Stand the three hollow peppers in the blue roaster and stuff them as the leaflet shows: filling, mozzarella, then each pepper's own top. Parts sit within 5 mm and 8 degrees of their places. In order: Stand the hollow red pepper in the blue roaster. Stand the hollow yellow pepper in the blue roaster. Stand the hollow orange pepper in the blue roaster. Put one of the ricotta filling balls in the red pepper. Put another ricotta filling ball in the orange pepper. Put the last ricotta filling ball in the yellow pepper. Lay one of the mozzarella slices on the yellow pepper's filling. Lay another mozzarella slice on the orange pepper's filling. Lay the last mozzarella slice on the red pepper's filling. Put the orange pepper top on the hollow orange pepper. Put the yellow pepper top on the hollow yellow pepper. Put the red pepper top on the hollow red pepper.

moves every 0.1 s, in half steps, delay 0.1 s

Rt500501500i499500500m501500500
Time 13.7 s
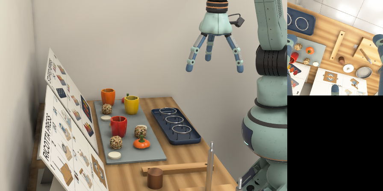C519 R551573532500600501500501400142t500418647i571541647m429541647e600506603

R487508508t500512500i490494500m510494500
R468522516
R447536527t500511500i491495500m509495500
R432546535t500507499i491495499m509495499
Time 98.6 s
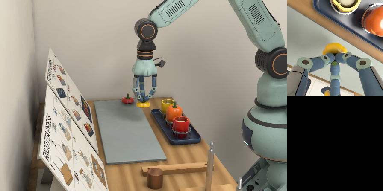C519 R506624605499600499524500403005t500490646i508504646m489506647e576515617

R580470542502486498500
R570474537502488498500
R554480529502490498500
R528488516
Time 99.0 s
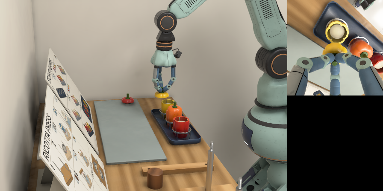C519 R522618613499600500533500406005t500490646i508504646m489506647e592506621

R509496505
hold
hold
R508512513
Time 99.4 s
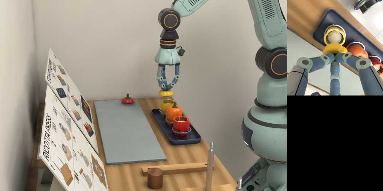C519 R525617614500600500534500406005t500490646i508504646m489506647e596505622

R515524522i490495495m511493493
R517534520
R510536515
R505532507
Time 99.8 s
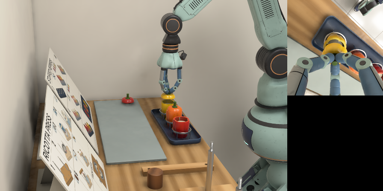C519 R528623618500600500534500406005t500490646i508504646m489506646e595505622

R502526502
R500514500
hold
hold
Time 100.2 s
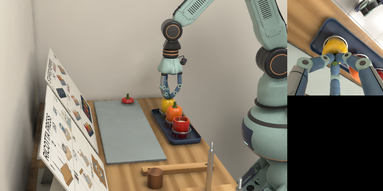C519 R528627619500600500534500406005t500490646i508504646m489506646e592506622

Rt500506497i493496496m508495495
Rt500502499i497499499m503498499
Rt500499500i501501500m499500500
Rt500497500i503502500m497502500
Rt500495500i504502500m496502500
Rt500493500i507504500m495503500
Rt500495500m497502500
Ri504502500m499501500
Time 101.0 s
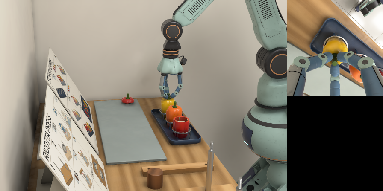C519 R528627619500600500534500406014t500485646i512507647m485508647e592506622

hold
hold
R497476505498502500500t500497500i503502500m498501500
R487458512498506500500
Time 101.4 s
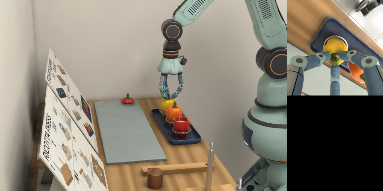C519 R528627619501600500534500406020t500482646i516509647m484509646e592506622

R466466529500518500500
R444486546500528500500
R433502556500534500500
R435508557502536500500
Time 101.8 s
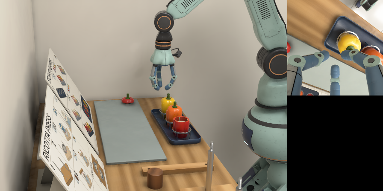C519 R519621626500600499519499402026t500479646i519511647m482510647e591507624

R435510557502536502500
R433510556500534502500
R433510558500536502500
R435510555500534502500
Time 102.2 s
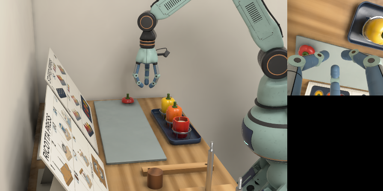C519 R505623639500600500492500400026t500479646i519511647m482510647e579513628

R435510555500534500500
R437510555500534500500
R442510550502530502500
R455508538502524502500
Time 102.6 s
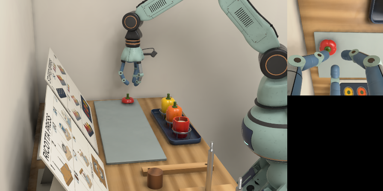C519 R491625651500600499466500406026t500479646i519511647m482510647e567522633

R475504522500514502500
hold
hold
hold
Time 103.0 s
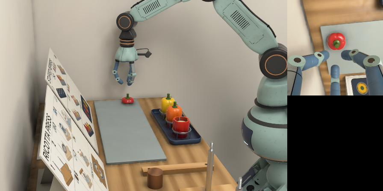C519 R486626655500600500458500409026t500479646i519511647m482510647e563527636

R504520497t500501500i499499500m501499500
R508542497m501500500
R508552497m501500500
R506552497m499500500
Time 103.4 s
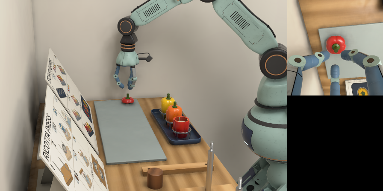C519 R487632655499600500458500409024t500480646i518510647m483510647e562528636

R504544497m499500500
R500532500
R500518500
hold
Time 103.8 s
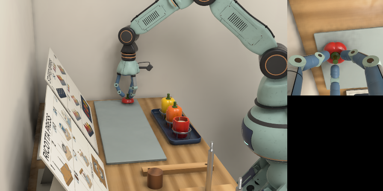C519 R487640655500600500458500409024t500480646i518510647m482510647e559531637

hold
Rt500505500i495498500m504498500
hold
Ri495498500m504498500
Rt500505500i495497500m505498500
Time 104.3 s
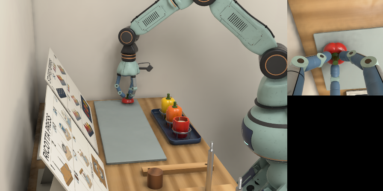C519 R487641655499600500458500409017t500484646i514508647m485509647e559531637

Rt500504500i496497500m504498500
Rt500505500i495497500m504497500
Rt500505500i495497500m505497500
Rt500501500i499499500m502498500
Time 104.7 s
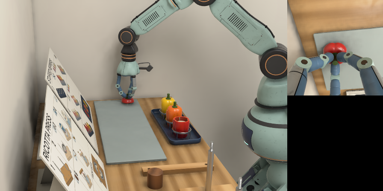C519 R487641655499600500458500409008t500488647i510506647m489507647e559531637

Rt500503498i495497497m505497497
Rt500506496i491495494m509495494
Rt500508496i489494493m510495494
Rt500506497i492496495m507496496
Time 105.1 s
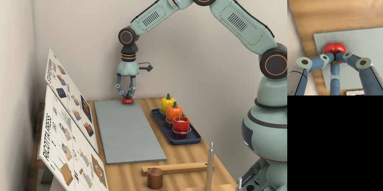C519 R487641655499600500458500409006t500489646i509505647m490506647e559531637

hold
hold
R505476491
R511454480
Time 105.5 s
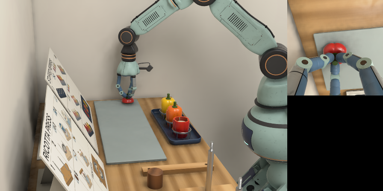C519 R488639654499600500458500409006t500489646i509505646m490506647e560530636

R523444461
R531442443500498498500
R537442432t500506497i492495495m508496495
R542444426500498500500t500507497i491494495m509495495
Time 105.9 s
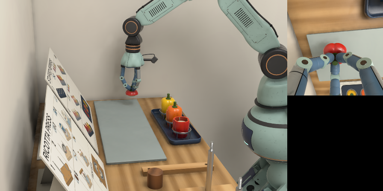C519 R494626642499600500459500409006t500489646i509505646m490506646e569520630

R544448423500496500500t500508496i490494494m510494494
R544450421500496498500
R545458419i489494494
R545466417498498498500
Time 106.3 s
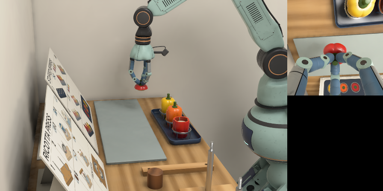C519 R502616627499600501461500408005t500490646i509505646m490506646e578514625

R547478415498496498500
R549492413
R550502408500498498500
R550508408
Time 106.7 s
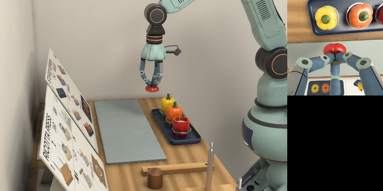C519 R513613608499600501463500407005t500490646i509505646m490506646e588508620

R551512412498496498500
R551512412
R547512415
R544512419498498498500
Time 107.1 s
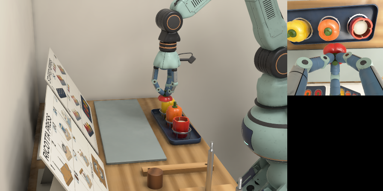C519 R524615588500600501465500406005t500490646i509505646m490506646e593507616

R537512432
R529510448500498500500
R516506470
R505500491
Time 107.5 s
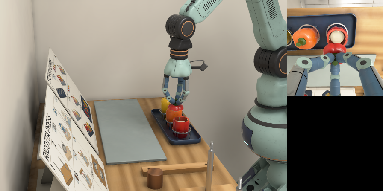C519 R531617575499600501466501406005t500490646i509505646m490506646e594507612

hold
R498500502498500498500
hold
R500500500
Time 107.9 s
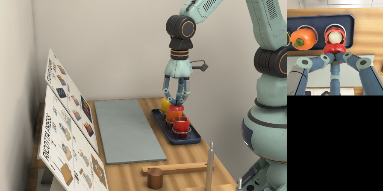C519 R532617574500600500466500406005t500490646i509505646m490506646e593507612

R504500499
R514510502
R525524505
R525534505
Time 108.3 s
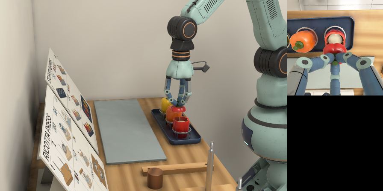C519 R534619575500600500466500406005t500490646i509505646m490506646e594506612

R517536504
R508532501
R502526500
R500514500
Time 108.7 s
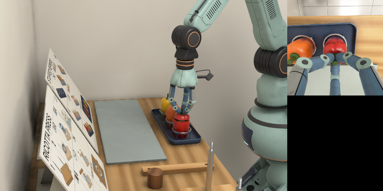C519 R537626575500600500466500406005t500490646i509505646m490506646e593507611

hold
R500500500500500502500
hold
hold
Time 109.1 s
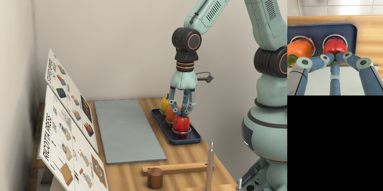C519 R537628575500600500466500406005t500490646i509505646m490506646e592508611

Rt500506497i492496496m507495496
Rt500502499i497499499m503498499
Rt500499500i501500500m499501500
Rt500497500i503501500m497502500
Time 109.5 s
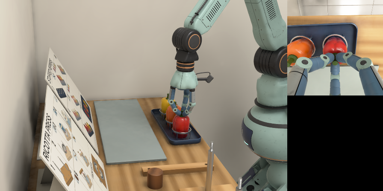C519 R537627575499600500466500406007t500489646i510505647m489506647e592507611

Rt500495500i504502500m496503500
Rt500494500i506504500m495503500
Rm497502500
Ri503502500
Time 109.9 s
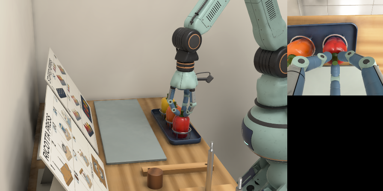C519 R537627575499600500466500406018t500483646i515508647m485509647e592507611

hold
hold
R500474502t500494500i505503500m495503500
R500448502t500482500i515509500m484509500
R501428508t500476500i521512500m479512500
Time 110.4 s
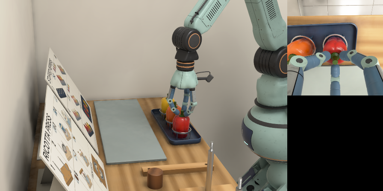C519 R537625575499600500466500406021t500481646i516509647m484510646e593507611

R502416512
R500410516
R500414516
R500426514
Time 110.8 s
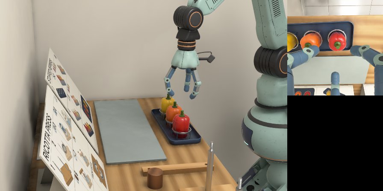C519 R537608578499600500466500406067t500458647i536520647m464521647e603503617

R500442512
R499468506
hold
hold
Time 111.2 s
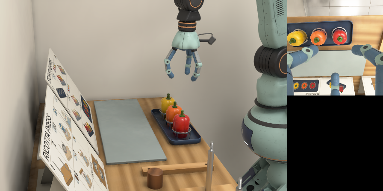C519 R537595580499600500466500406069t500457646i537521647m463522646e608502620

hold
hold
hold
hold
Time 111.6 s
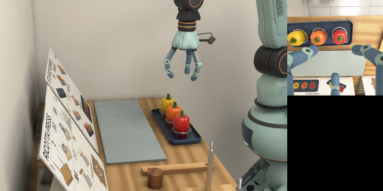C519 R537595580499600500466500406069t500457646i537521647m463522646e608502620

hold
hold
hold
hold
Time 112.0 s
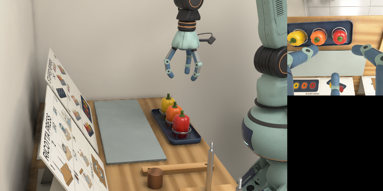C519 R537595580499600500466500406069t500457646i537521647m463522646e608502620

hold
